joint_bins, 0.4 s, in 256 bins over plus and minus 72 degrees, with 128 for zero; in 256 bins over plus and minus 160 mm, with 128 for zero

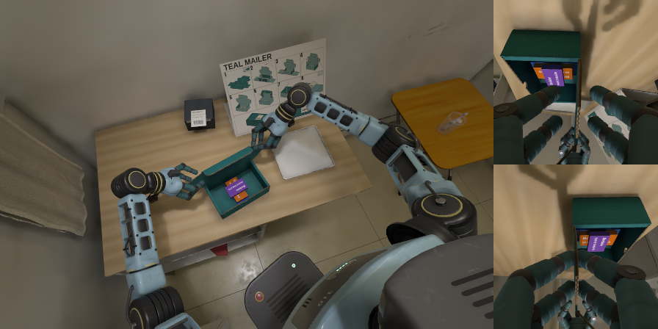R joints 47 45 -44 83 95 -78 -151, 541 -173 956, 6 64 -76, -99 11 1, 0, tips 18 -5 130, 19 6 131, -19 6 130, -19 -6 130. L joints 54 21 -39 64 81 -89 -159, 567 75 958, -8 -64 -77, 99 -10 -1, 28, tips 19 22 131, 19 -22 131, -19 -22 131, -19 21 131. Torso joints 736. Base. Camera 225 118 1701, 34 -26 -90, -62 -79 -1

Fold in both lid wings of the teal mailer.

128 128 128 128 128 128 128 0 128 127 129 128 128 127 128 128 127 128 128 128 128 128 128 128 128 128 128 39 128 123 128 128 133 128 128 133 128 128 125 129 128 128 128 128
